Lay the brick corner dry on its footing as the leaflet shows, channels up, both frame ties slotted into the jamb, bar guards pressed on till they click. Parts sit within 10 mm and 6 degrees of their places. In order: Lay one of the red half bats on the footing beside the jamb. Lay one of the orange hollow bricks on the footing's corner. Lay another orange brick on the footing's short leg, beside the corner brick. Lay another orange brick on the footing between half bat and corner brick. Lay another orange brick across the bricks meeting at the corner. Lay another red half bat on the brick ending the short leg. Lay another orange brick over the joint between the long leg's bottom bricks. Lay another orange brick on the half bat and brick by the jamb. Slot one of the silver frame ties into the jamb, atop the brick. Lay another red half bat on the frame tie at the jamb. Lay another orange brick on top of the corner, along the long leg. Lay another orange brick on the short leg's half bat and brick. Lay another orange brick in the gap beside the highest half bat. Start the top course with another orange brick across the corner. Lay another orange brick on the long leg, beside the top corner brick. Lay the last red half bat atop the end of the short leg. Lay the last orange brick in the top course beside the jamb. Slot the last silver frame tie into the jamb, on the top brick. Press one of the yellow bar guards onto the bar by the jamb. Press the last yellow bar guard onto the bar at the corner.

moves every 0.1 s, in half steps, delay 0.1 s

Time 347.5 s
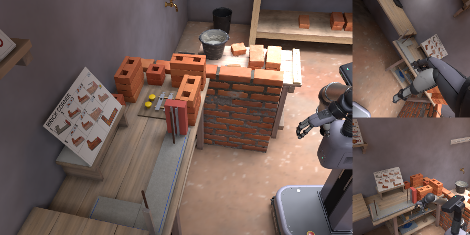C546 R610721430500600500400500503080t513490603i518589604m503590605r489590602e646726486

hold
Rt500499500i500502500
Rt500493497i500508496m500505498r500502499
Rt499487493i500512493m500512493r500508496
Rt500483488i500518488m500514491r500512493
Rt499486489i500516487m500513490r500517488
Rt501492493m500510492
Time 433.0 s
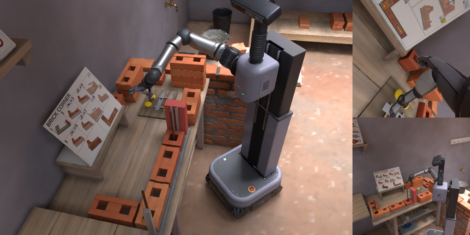C546 R429786570503599512403500524080t513472591i518607592m504608593r490608590e497725618

R453490635506500500500
R453490635506500500500
R453490635506500500500
R451490637506502500500
R451490635506502500500
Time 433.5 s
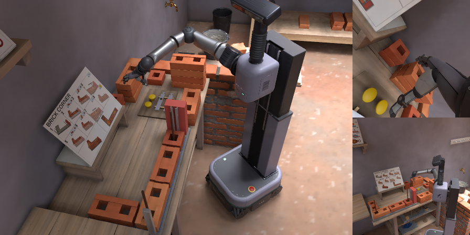C546 R419785598504599515403500524080t513472591i518607592m504608593r490608590e503729627

R451492637506500500500e509518514
R451490635506500500500
R453496635506500500500
R453502629506500500500
R462518606
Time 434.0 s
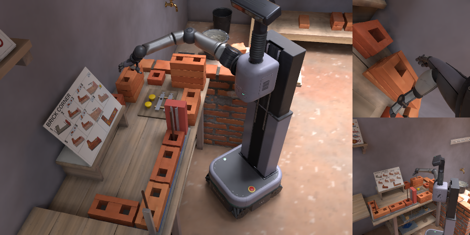C546 R410784625505598519403500524080t513472591i518607592m504608593r490608590e503731627

R476536569
R488540535
R497528512
hold
hold
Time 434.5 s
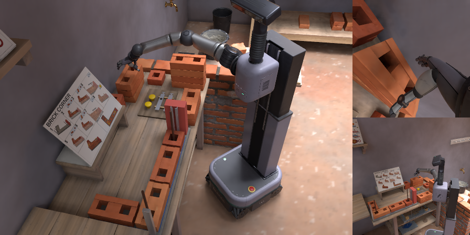C546 R406790634505598520403500524080t513472591i518607592m504608593r490608590e501733624

hold
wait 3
R502518498502502500500
R502538498
R502552498
R502554498500502498500
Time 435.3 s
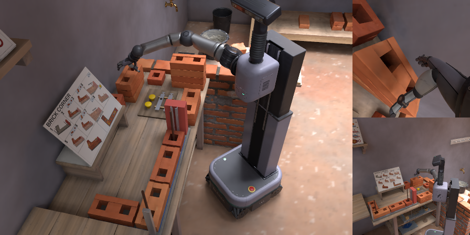C546 R406793634505598521403500525080t513472591i518607592m504608593r490608590e500734623

R502538498
hold
hold
hold
hold
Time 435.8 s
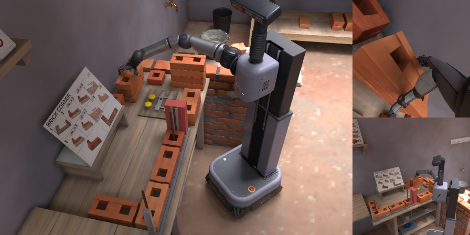C546 R406800634506598520403501526080t513472591i518607592m504608593r490608590e498735621

Rt500502502i500496503m500496503r499496503
Rt500503504i500495504m500495504r499495504
Rr500495504
Rt500503502i500501499m500495503r500495504
Rt500503501m500495503r500495503
Rt500503501m499500500r500499500
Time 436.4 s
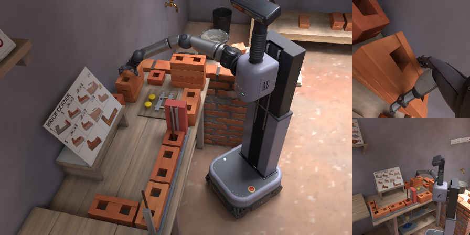C546 R406800634506598520403500526080t513475595i518605594m504602598r489602595e498735621

Rt500502502m500501500
Rm500501499
Rt500502502r500501500
Rt500503501
Rt500503501
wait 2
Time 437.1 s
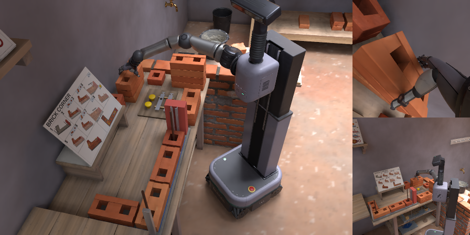C546 R406800634506598520403501526080t513481599i518606593m503603597r489603594e498735621

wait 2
Ri500499500m500499500r500498501
Rt500508503i500494503m500496501r500497501
Rt501520506i500488506m500492502r500495502
Rt501530506i499484507m500490503r500495502
Rm500490503r500495502
Ri500485506m500489503
Rt501524504i500484506m500488503r501494503
R504496500
R504494498
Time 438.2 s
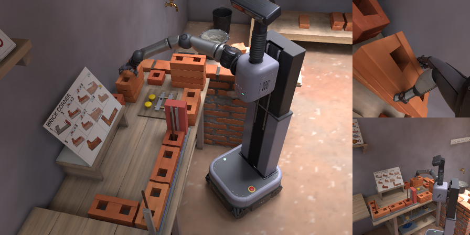C546 R406800634506598520403500526080t513491602i518601595m503601598r489601595e498735621

R504490498
R504488498r500493503
R504484498
R504478498
R506468498
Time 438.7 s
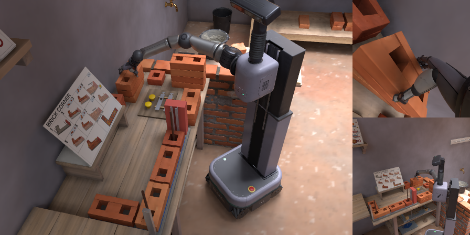C546 R406799634506598521403501525080t514490602i518600596m504600598r490600596e499735622

R504448496
R506422494500500502500t497525504i499488505m500491502
R509392481500498502500
R518362467500492502500t494526504i500488505e526478529
R533364438500484502500
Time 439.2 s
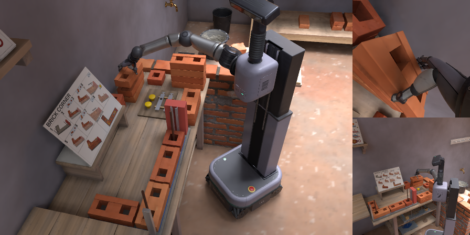C546 R406789633506598520403501525080t516489602i518599597m504598599r489598597e502731625

R545380411502476502500
R558410387502470502500
R563434370502466500500
R565452362500464500500
R564460358500462500500t495526503
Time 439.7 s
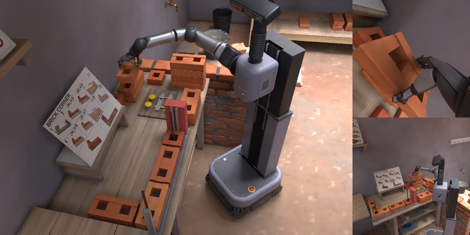C546 R414771615502598521400500508080t515489602i518599597m504599599r490598597e508731632

R560462357500462500500
R554462355500460500500
R548460351500460500500
R540460350498460502500
R532460350498458502500
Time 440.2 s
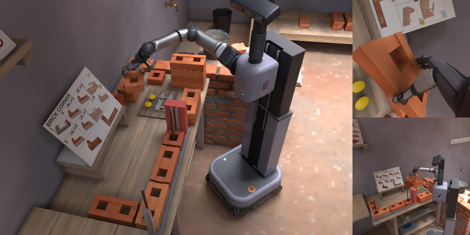C546 R424766587497598521402501482080t514489602i518599597m504599599r490599597e506728629

R524460350500458500500
R516460351500458500500
R508460351500458500500e458456424
R500460352498458502500
R492460352498458502500
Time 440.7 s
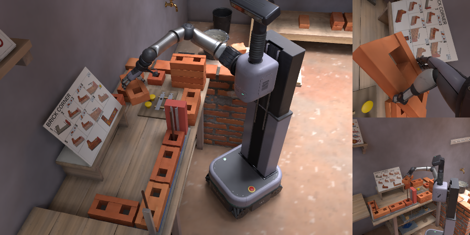C546 R426761558491598520411501455080t514489602i518599597m504599599r490599597e498719616

R482458353498458502500
R476458355498458502500
R470458357498458502500
R469460364498460502500
R472464383498466502500i500489504r501495502
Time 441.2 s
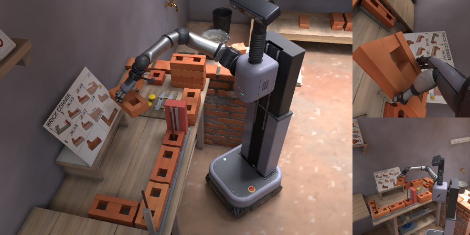C546 R421755529486598516428501431080t513489602i518599597m504599599r490599597e491714594

R479468409498474502500
R489474445
hold
hold
hold
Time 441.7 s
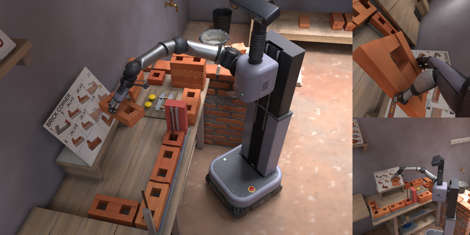C546 R417752514484598513438501421080t513489602i518599597m504599599r490599597e489715581

hold
hold
hold
hold
R510484501
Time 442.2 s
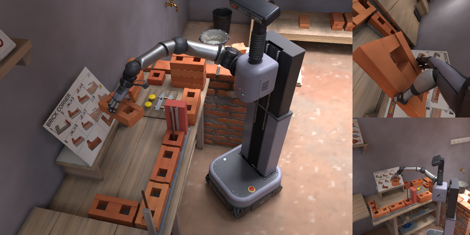C546 R416752514484598513438500421080t513489602i518599597m504599599r490599597e489715581

hold
R510484501
hold
hold
Rt498525504i499490504m500490502r500494502
B504502507
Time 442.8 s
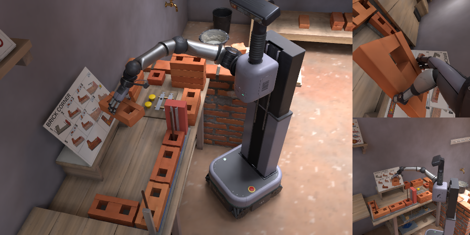C546 R417752514484598513438500421080t513489602i518599597m504599599r490599597e489715581

B512507520
B523514537
B532520552
R505492486502498502500 B539524564
B542526571
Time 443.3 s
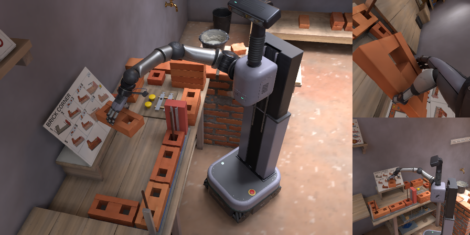C546 R417752485483598511448500415080t513488602i518599597m504598599r490598597e480715554

B543527573
B541526569
B537523561
B530518550
B520512535
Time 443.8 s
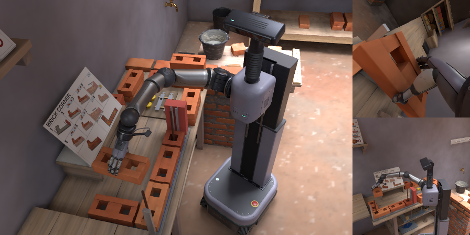C546 R429752422480598507470501405080t514489602i518599597m504598599r490598597e473714508

B510506517
hold
hold
hold
Rt496526504i500491504r500495502
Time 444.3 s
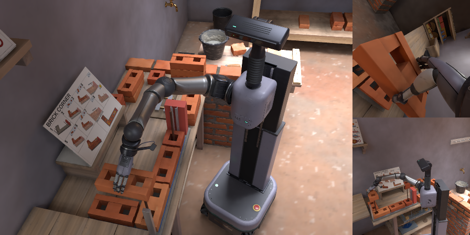C546 R433752413480598506474500403080t514489602i518599597m504598599r490598597e473714502

hold
hold
hold
R514504505498496502500
R522524501496494504500
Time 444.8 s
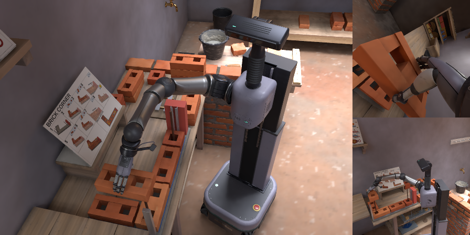C546 R433752412480598506475500403080t514489602i518600597m504599599r490599597e473715502

R522556501496494504500
R516580501
R510596503
R508604504e486544499
R508604502t495526503r500494503e488546493
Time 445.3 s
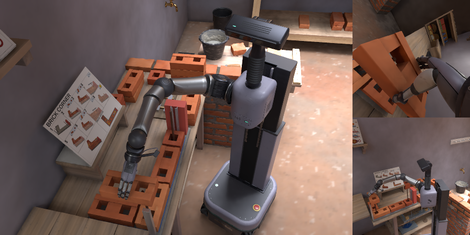C546 R435767412478597504477499403080t514489602i518600597m504599599r490599597e471719504

R508604502
R506602502
R506602502
R506592502
R506580500r500495502
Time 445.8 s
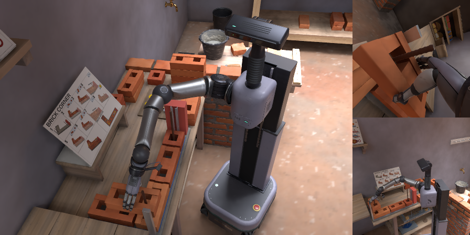C546 R435791412478597504477499403080t513489602i518600597m504599599r490599597e470728502

R506562498
R504546496
R504530498
R504518498
R506506502
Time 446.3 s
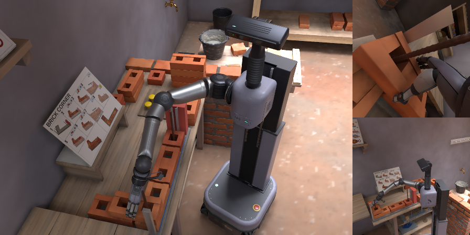C546 R435804411478597504477499403080t513489602i518600597m504599599r490599597e470734498

hold
hold
Rt498525503i500491503m499490502
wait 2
R504496502t500513503i500496502m500495501r500497501
Rt499500500i500500501m501500500r501500500
Rt500498499i500502499m500502499r500501499
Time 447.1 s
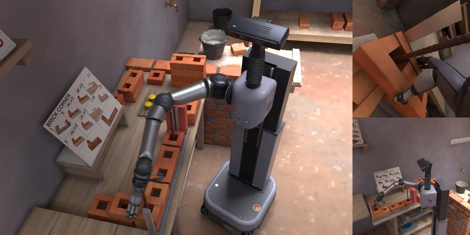C546 R435806411478597503477498403080t513488601i518601596m504600599r490600597e470734498

Rt500497499i500502498m500503498r500503498
Rt500497499i500504497m500504497r500504497
R502502502t500492496i500505496m500506495r500508494
Rt498490494i499505496
Rt499490494i499502499m499503498
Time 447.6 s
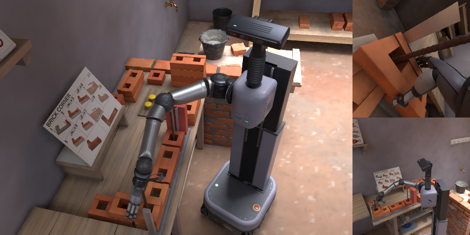C546 R435806411478597503477498403080t513479597i518607592m504606594r490607591e471734498

Rt500494496r499501499
Rt501496497
R504488500
R502468502t500498498e495494510
R503448514500494502500
R502434536500484504500
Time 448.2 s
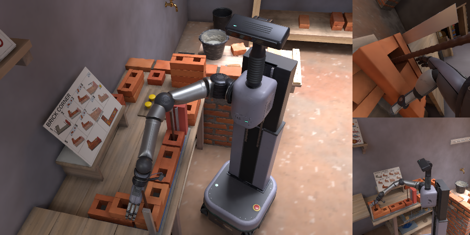C546 R435802411478597503478498403080t513472592i518607592m503607594r489608590e470733499

R503442562500472506500
R504464582500464508500
R507486594499458510500
R507500598499456510500
R505504600499454510500
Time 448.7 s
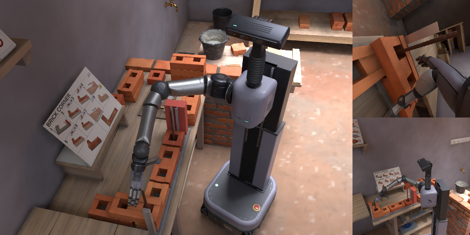C546 R436796426472596497501497400080t513472592i518607592m503607594r489608590e465730518

R505506600501454510500
R505506600501454510500
R505506600501454510500
R505506598499456510500
R505506596499456510500
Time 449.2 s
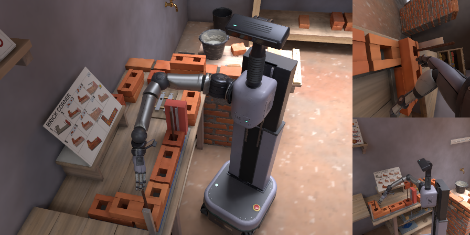C546 R436797445468594487532498405080t513472592i518607592m503607594r489608590e466735539

R505504586498460508500
R502504570500468508500
R503502548500476506500
R501500526
hold
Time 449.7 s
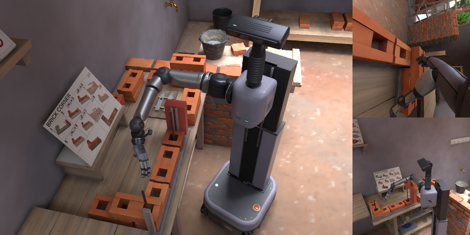C546 R436798458466592479552500414080t513472592i518607592m503607594r489608590e469738550

hold
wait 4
R500500498
R498502496
hold
R500500498
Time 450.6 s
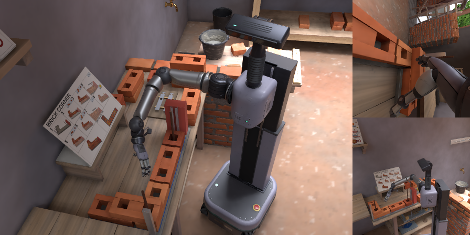C546 R436798459466592479552500415080t513472592i518607592m503607594r489608590e468738550

hold
hold
B499500498
B496499489
B490497473
B483495456
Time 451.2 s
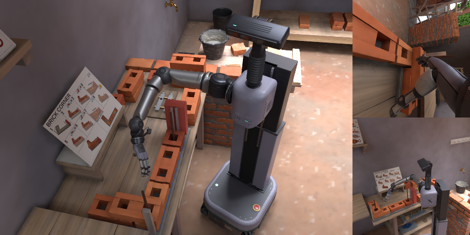C546 R435799462466592480550500414080t513472592i518607592m503607594r489608590e470738555

B478493443
B474492433
B472492428
B472493428
B475494434
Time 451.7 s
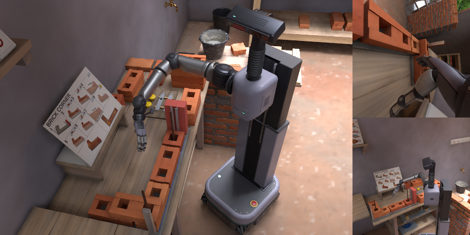C546 R432798507463592488530500405080t513472592i518607592m503607594r489608590e487738591

B478494443
B483495456
B490497472
B496498487
B500495487
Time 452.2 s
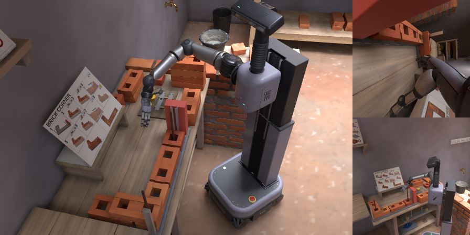C546 R436798539461592494514500401080t513472592i518607592m503607594r489608590e501738610

B500488475
B499480457
B498474443
B498470433
B497468429
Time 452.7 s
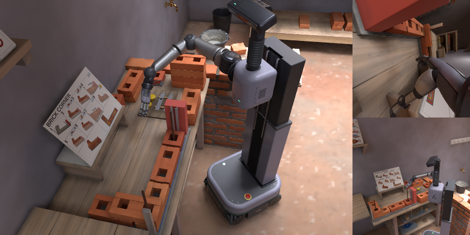C546 R433798567461592499501500400080t513472592i518607592m503607594r489608590e510738632

B497468429
B498470433
B498474442
B499480456
B499488473
